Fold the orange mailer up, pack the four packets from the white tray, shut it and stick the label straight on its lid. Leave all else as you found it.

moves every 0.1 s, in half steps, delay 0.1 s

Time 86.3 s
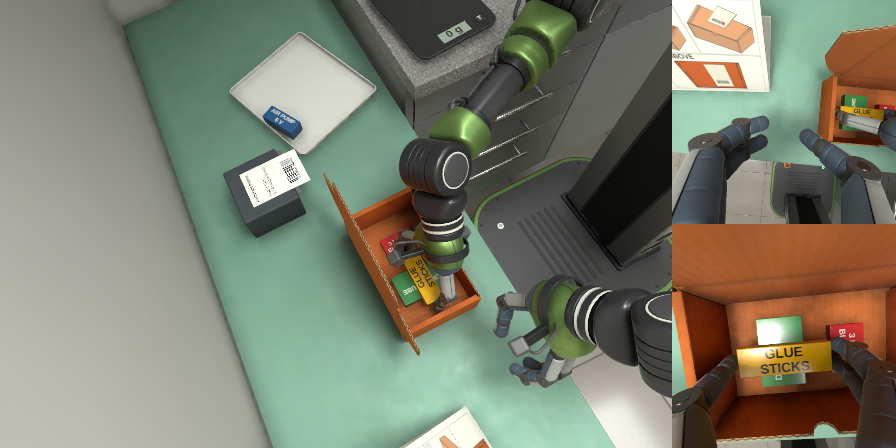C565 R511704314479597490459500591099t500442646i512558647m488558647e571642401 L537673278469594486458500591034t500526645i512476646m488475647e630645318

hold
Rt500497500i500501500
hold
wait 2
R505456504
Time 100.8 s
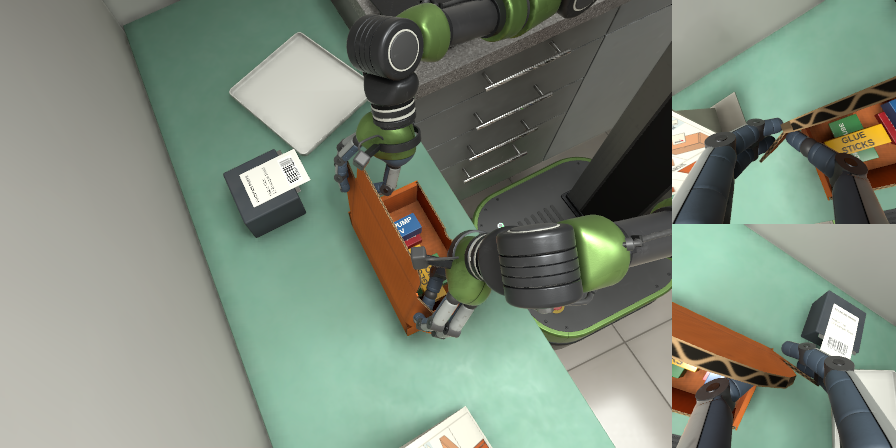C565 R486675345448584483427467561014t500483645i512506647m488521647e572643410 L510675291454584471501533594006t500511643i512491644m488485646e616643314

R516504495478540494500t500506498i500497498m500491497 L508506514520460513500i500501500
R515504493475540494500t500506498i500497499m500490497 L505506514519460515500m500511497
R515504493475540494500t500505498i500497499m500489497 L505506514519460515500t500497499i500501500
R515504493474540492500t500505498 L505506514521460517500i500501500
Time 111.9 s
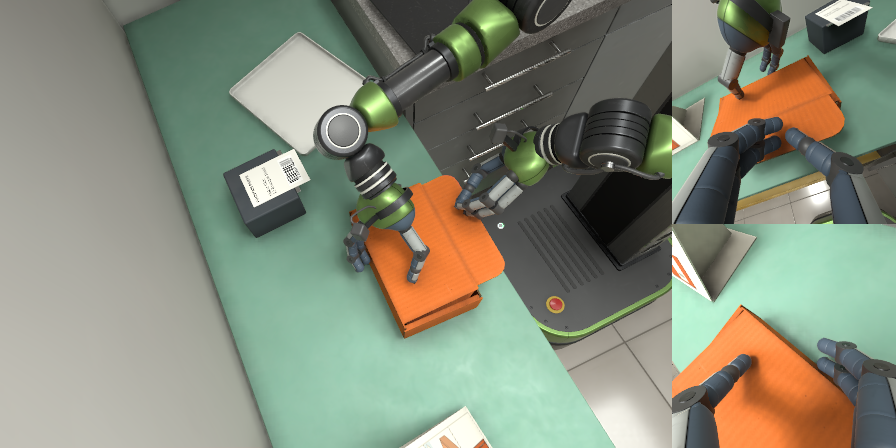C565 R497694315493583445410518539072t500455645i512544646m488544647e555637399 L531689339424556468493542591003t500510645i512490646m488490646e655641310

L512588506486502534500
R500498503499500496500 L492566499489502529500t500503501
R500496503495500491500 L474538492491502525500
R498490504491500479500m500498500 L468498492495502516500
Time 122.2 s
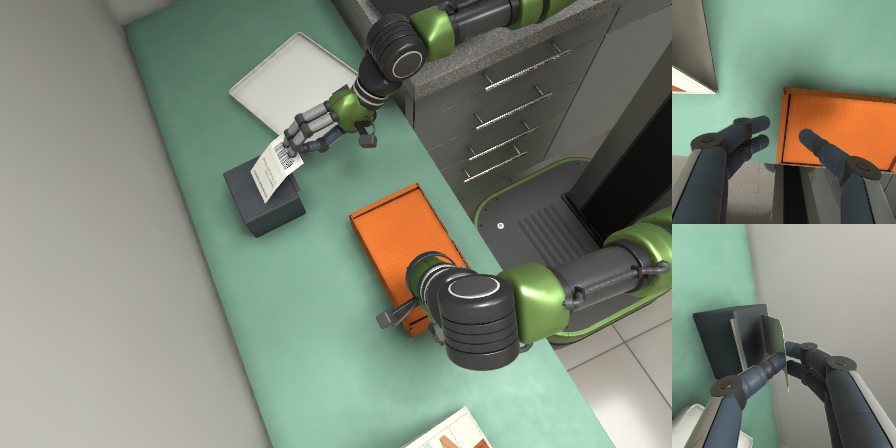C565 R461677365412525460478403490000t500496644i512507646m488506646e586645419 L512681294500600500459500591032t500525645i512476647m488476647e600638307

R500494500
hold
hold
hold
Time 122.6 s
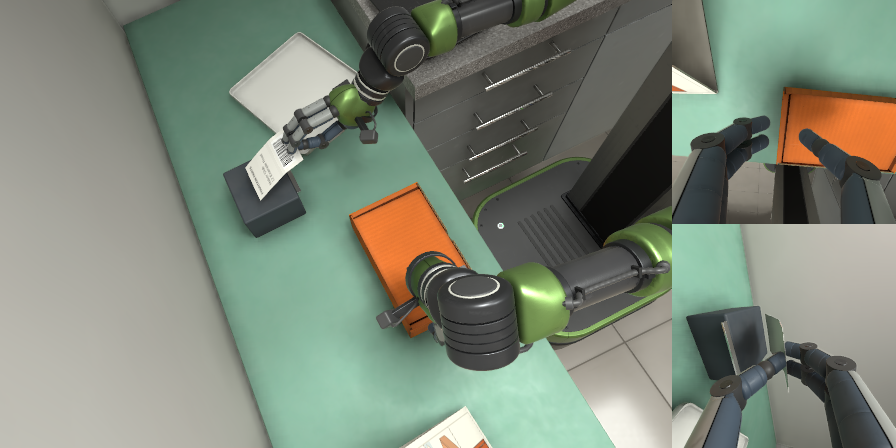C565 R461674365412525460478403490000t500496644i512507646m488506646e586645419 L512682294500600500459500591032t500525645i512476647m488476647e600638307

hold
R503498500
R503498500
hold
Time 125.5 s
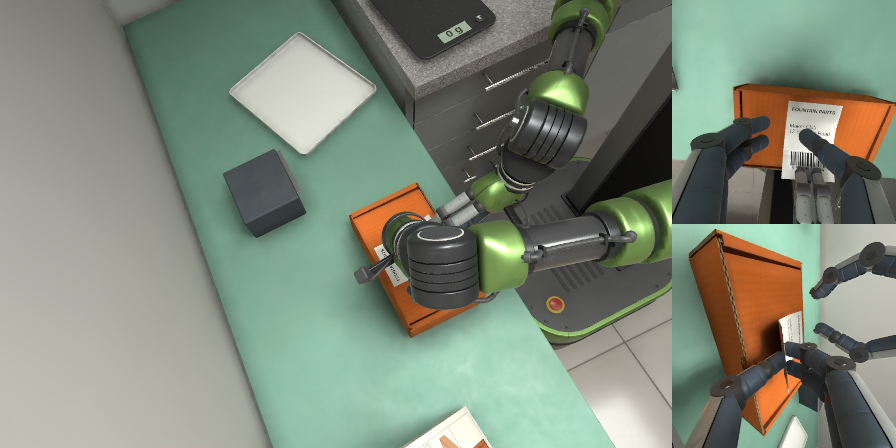C565 R519691326427560468445420476000t500495644i512506646m488506646e586645420 L505686312500600500459500591032t500525645i512476647m488476647e597637311

R502504503502500493500 L490548543
R501498502502500496500t500518490i500483492m500482491 L500554523
R493488498503500490500t500506497i500494497m500494497 L503542508
R484480492506500485500t500499500i500501500m500501500
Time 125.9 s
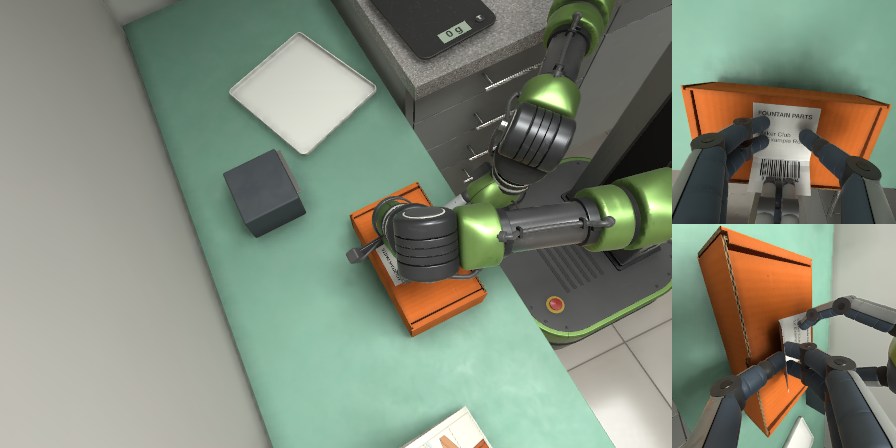C565 R519692327430565469441424474000t500495644i512506646m488506646e585645417 L502694319500600500459500591032t500525645i512476646m488476647e595637314

R484480492506500485500t500498500i500502500m500502500 L503516500500502500500
Rt500498500i500504500m500503500 L503516500
Rt500497499i500505500m500505500
Rt500487499i500512500m500512500 Lt500501501
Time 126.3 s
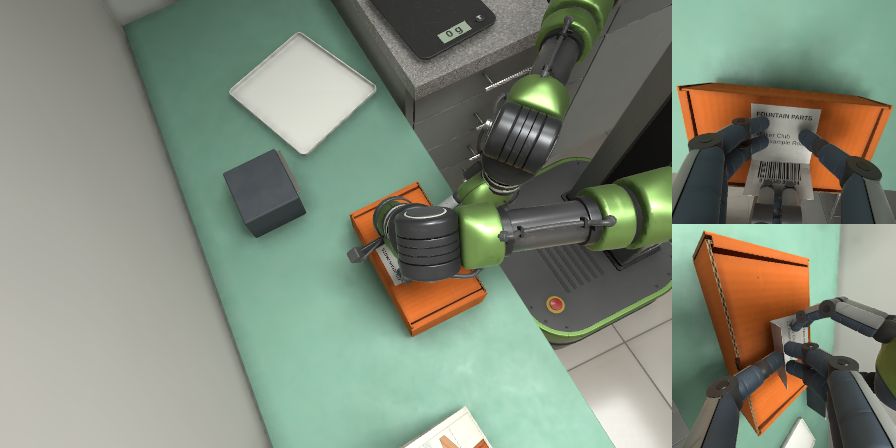C565 R517690326435571471436429471001t500491645i512509646m488509646e582644412 L502694319499600499459500591031t500524645i512476646m488476646e595637314

Rt500478500i500517501m500518501
Rt500476500i500515501
Rt500480500
Rt500488499m500504500
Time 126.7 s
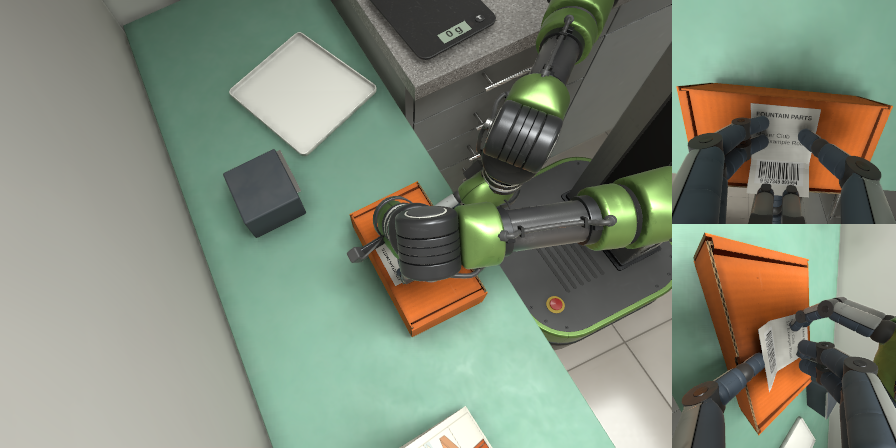C565 R517689326435571471435429471039t500469645i512525647m488525647e582644412 L502694319499600499459500591031t500524645i512476646m488476646e595637314

Rt500494500
Rt500497501
Rt500499501 Lt500502501
Rt500500501 Lt500502502i500501502
Rt500501501
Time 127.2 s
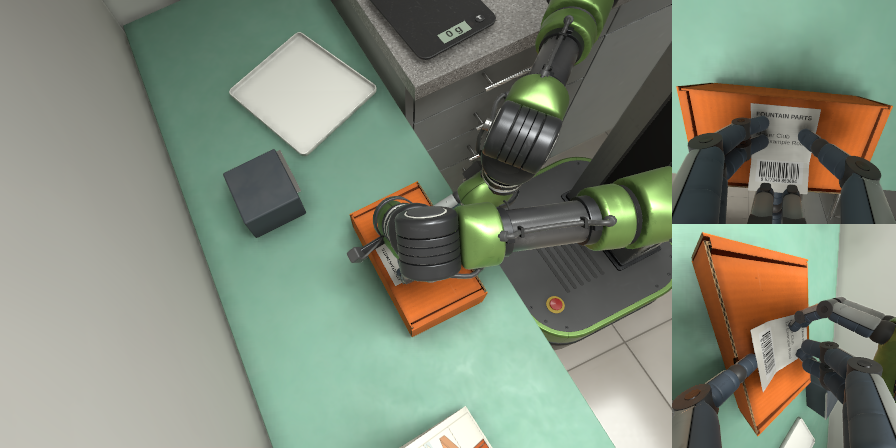C565 R517689325435570471436429471046t500464645i512527647m488527647e582644412 L502694319499600499459500591031t500524645i512476646m488476646e595637314

Rt500502501
Rt500503501 Lt500503501
Rt500503501 Li500501501
Rt500504501
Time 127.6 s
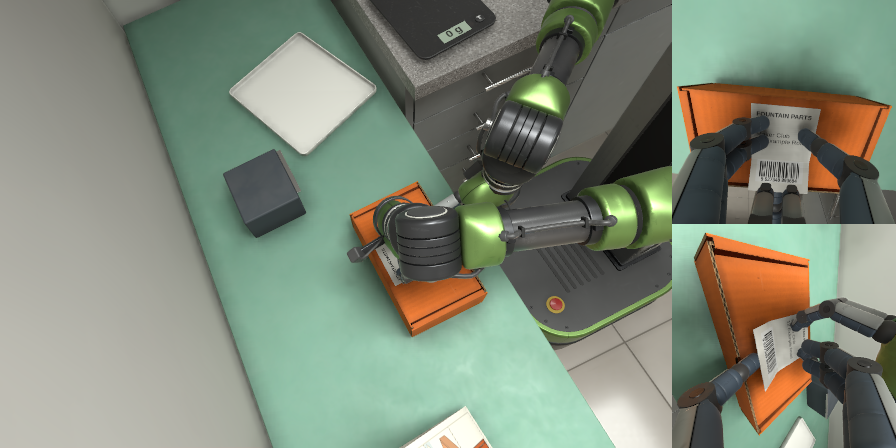C565 R517689326435571471435429471043t500467646i512527647m488527647e582644412 L502694319499600499459500591031t500524646i512476647m488476647e595637314

Rt500504500 Lt500503501i500501501
R504500502
R515498506t500502500
R538496516t500502500 Lt500504501
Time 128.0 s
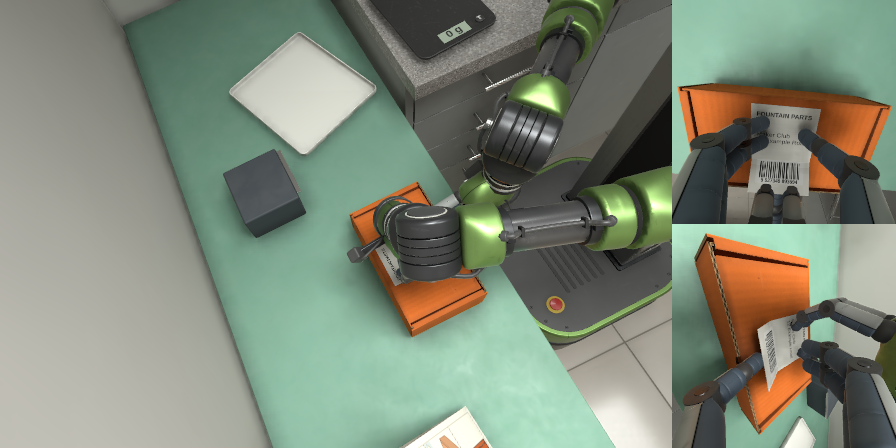C565 R517689326435571471435429471039t500471646i512527647m488527647e582644412 L502694319499600499459500591031t500524646i512476647m488476647e595637314

R558494526t500501499
R558494526
Lt500504501
Li500497501
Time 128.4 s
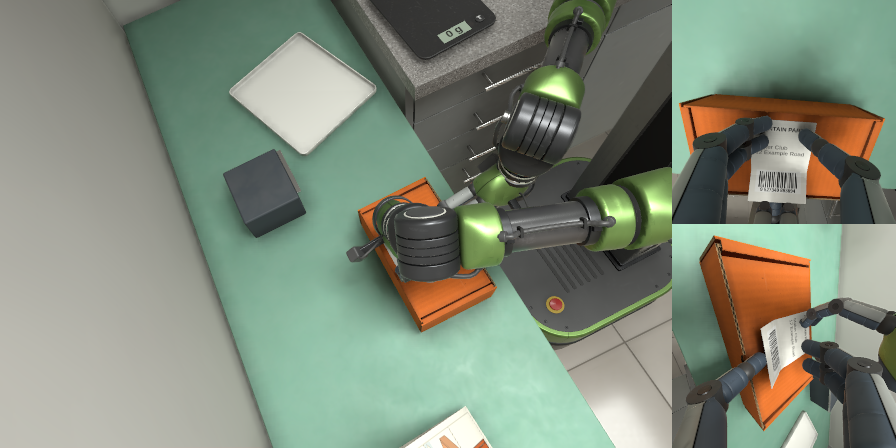C565 R523689329434570471436428472038t500472646i512527647m488527647e585645417 L502694320499600500459500591030t500525645i512479646m488476646e596637314

Rt500499499
Rt500499500 Li500496501
Li500495502
Li500494502
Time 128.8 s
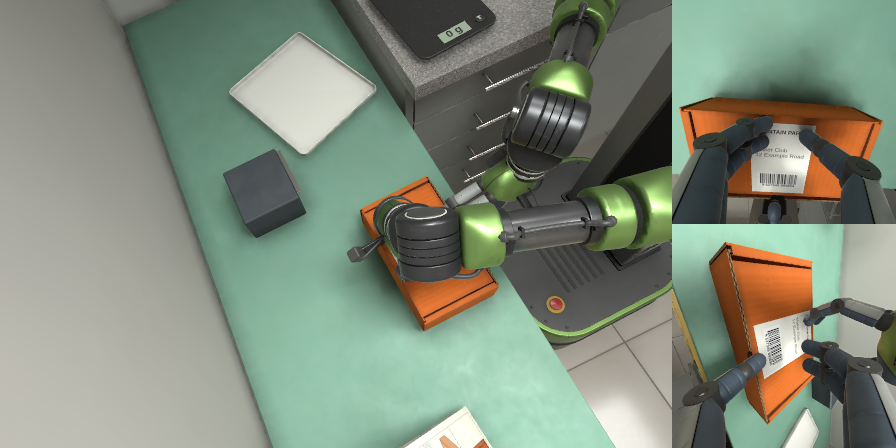C565 R525689329435570471436429471039t500472645i512527647m488527647e586645418 L502694320499600500460499591030t500525645i512479646m488477646e595637314

Lm500499501
R497502500 Li500493502
Li500492502
hold
Li500491502m500498501
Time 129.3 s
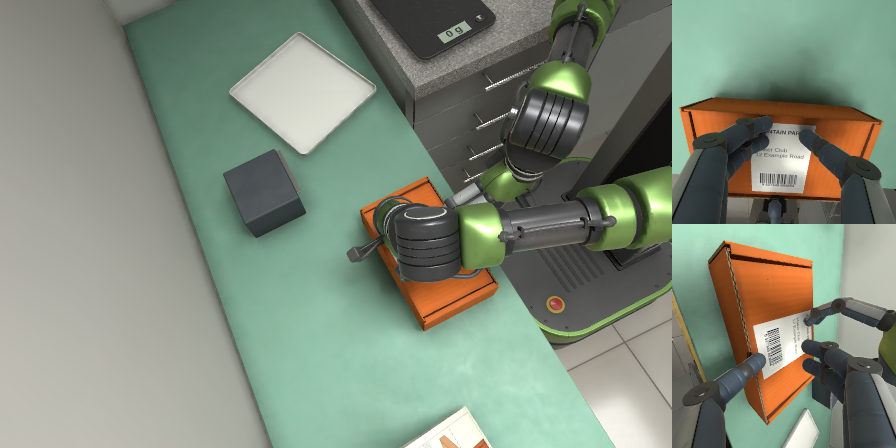C565 R525689329435571471435429471039t500471645i512527647m488527647e585645418 L502694320499600500460499591030t500525645i512479646m488477646e595637314

Li500491502
Li500490502
hold
R516496511 L506510498
R553486532 L506498498i500491502
R576478555 L508484501i500491502
R575472571499502498500 L518474507m500498500
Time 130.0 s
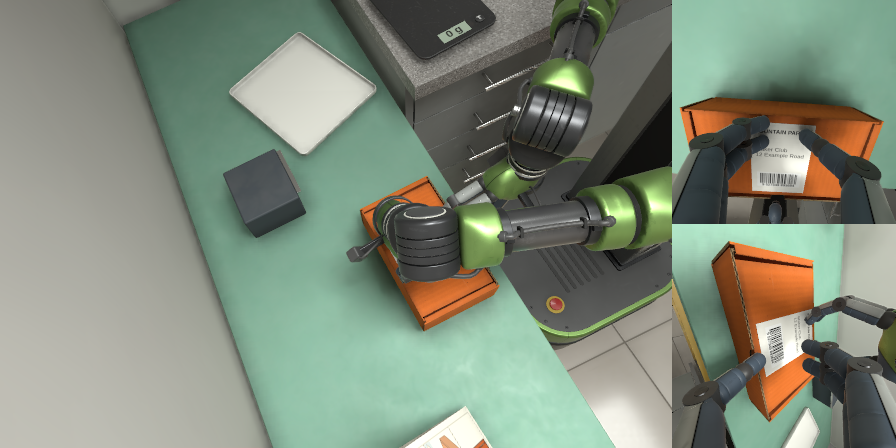C565 R527688331435571471435429472039t500471645i512527647m488527647e586645420 L502694320499600500459500591033t500525646i512475647m488476647e595637314

R548470579493506498500 L537470519t500499500i500497501m500500499
R513468589484516492500 L567476531i500505499
R481466600477524490500 L588490538499498498500t500497499i500507499m500501500
R458462613472530486500 L593502539500496500500
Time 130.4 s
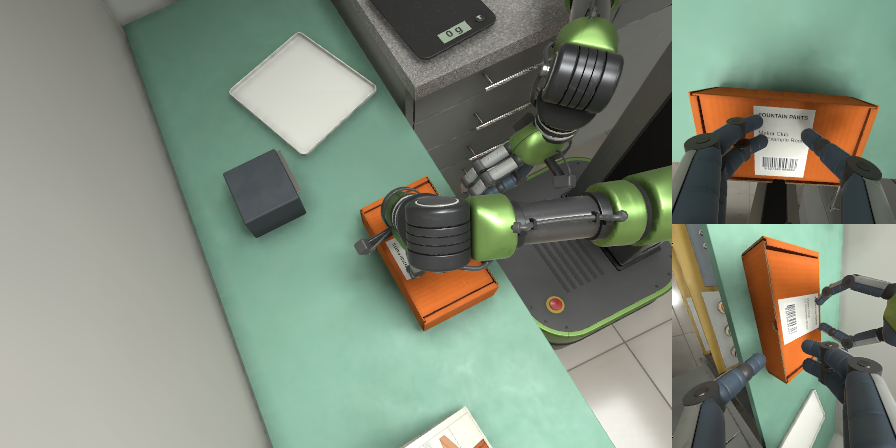C565 R536684343436571471433430476039t500471645i512527647m488527647e592643435 L507690322500600500459500591038t500527646i512470648m488475646e600639315

R446460620470532488500 L578512533500496500500i500504499
R441458624469532486500 L554522521
R448464606473528491500 L529528511
R467476568482520493500 L512530503
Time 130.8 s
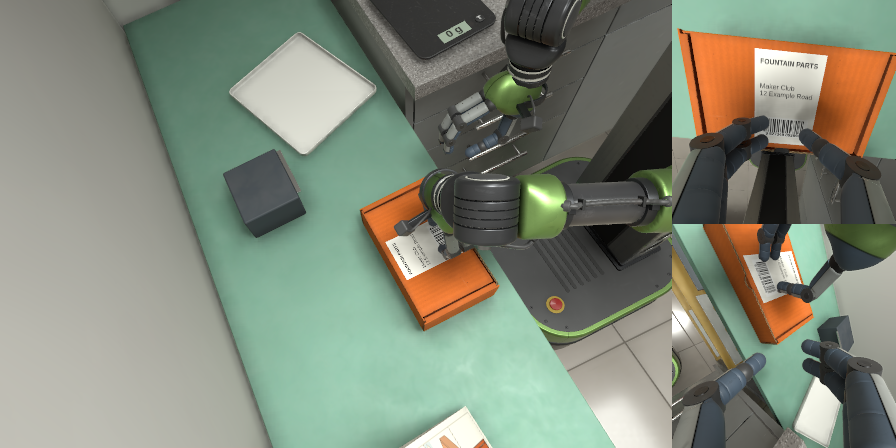C565 R528677362437571470425434500039t500471645i512527647m488527647e607639443 L520691328500600499458500591032t500525646i512476647m488476647e614643318

R484488532492510499500 L504526502
hold
hold
hold
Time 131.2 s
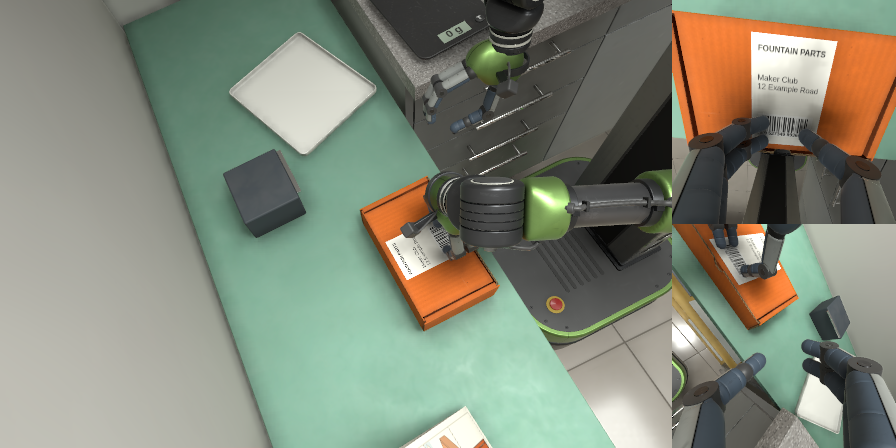C565 R524674371436571469424436511039t500471645i512527647m488527647e615637441 L522694328499600500458500591032t500525645i512476646m488476647e615643318

L504478499
L508450494t500502501i500499501m500499500
L518430481496500505500t500502500
L533432464494498512500t500504500i500496500m500496500
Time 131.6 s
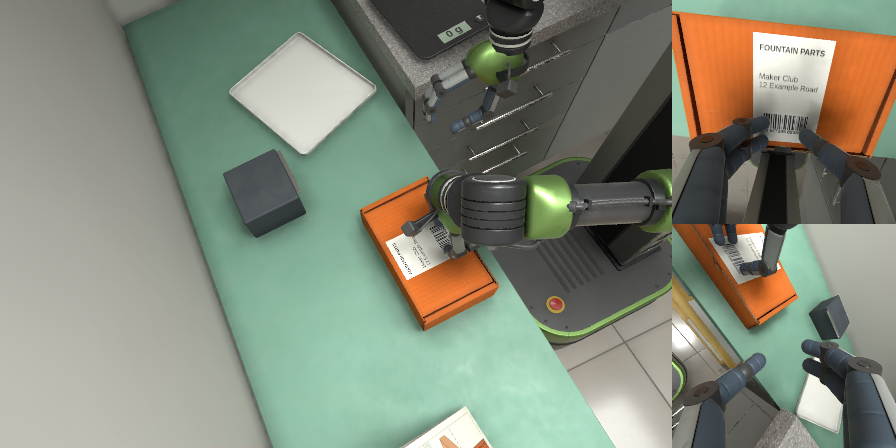C565 R524674371436571470424436511039t500471645i512527647m488527647e615638441 L522692328500600499458500591033t500525646i512476647m488476647e615643318

L555444440490500520500
L570452421486500528500t500503500m500497500
L579456406484500532500t500504500i500495500m500495500
R502500499 L584458402483500533500i500496500m500496500
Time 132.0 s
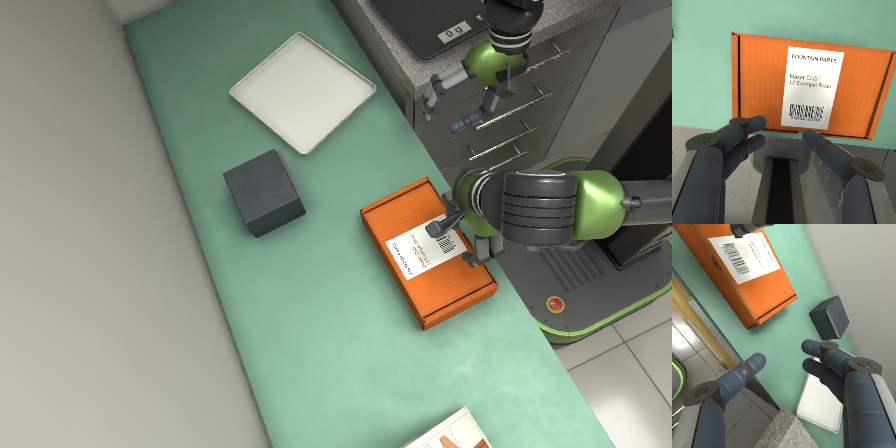C565 R524674371436571470424436511039t500471645i512527647m488527647e615637441 L529682320490599495457500590040t500529646i512472647m488472647e626644318

L583458401484500532500t500506500i500494500m500494500
L580462408483500531500t500504500
L557472433489500521500
hold
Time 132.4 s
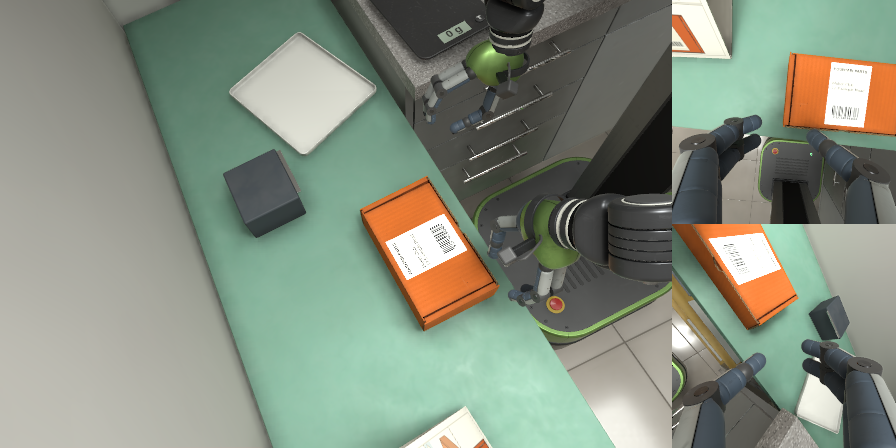C565 R524674371436571470424436511039t500471645i512527647m488527647e615638441 L542675303471595487457500590051t500534646i512467647m488467647e644644323

hold
hold
hold
hold
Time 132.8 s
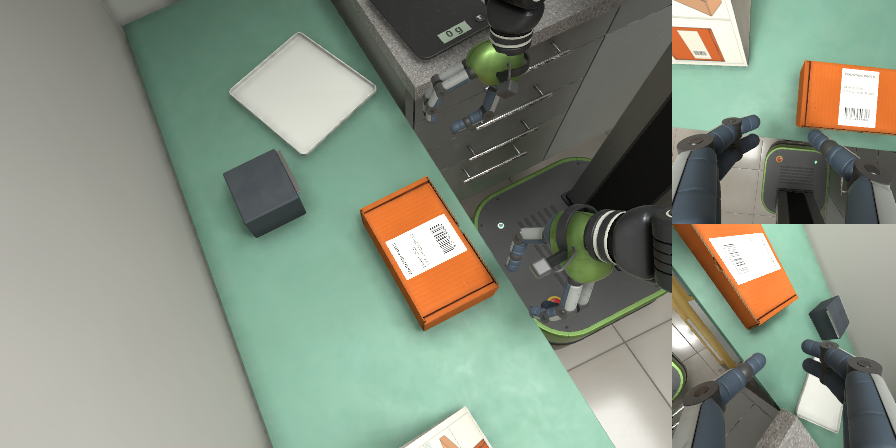C565 R524674371436571470424436511039t500471645i512527647m488527647e615638441 L545673298466593484458500591052t500535646i512466647m488466647e647643326

hold
hold
L503500500
L502500499
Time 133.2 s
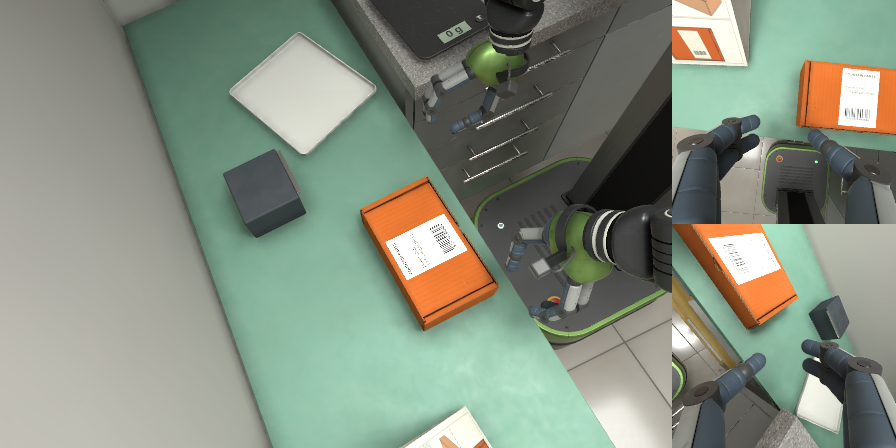C565 R524674371436571470424436511039t500471645i512527647m488527647e615638441 L545673299466593484457500591052t500535646i512466647m488466647e647643326

hold
L502500499
hold
hold
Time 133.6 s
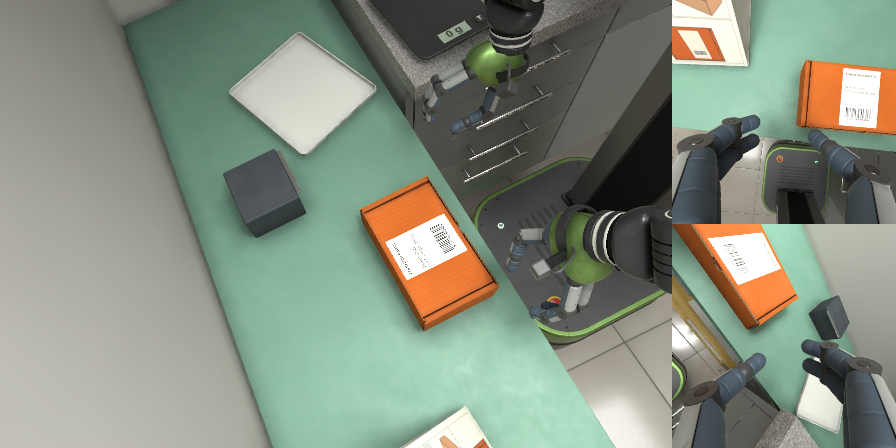C565 R524674371436571470424436511039t500471645i512527647m488527647e615638441 L545673298467593484457500590052t500535646i512466647m488466647e647643326

hold
hold
hold
hold
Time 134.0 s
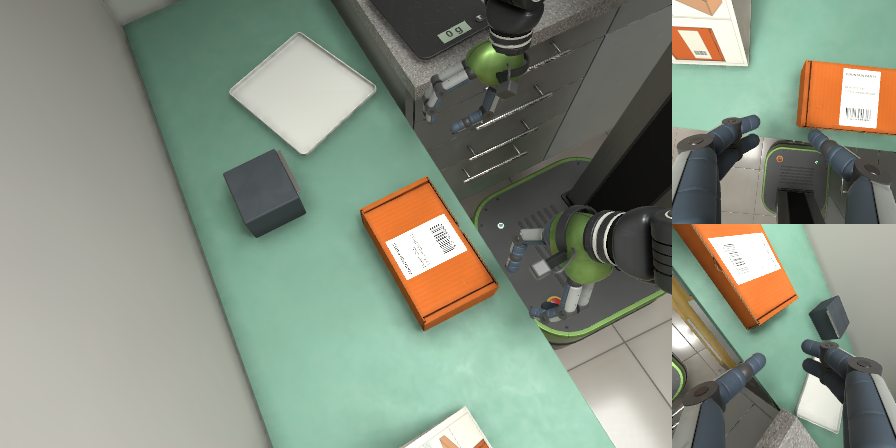C565 R524674371436571470424436511039t500471645i512527647m488527647e615638441 L545673298467593484457500590052t500535646i512466647m488466647e647643326

done
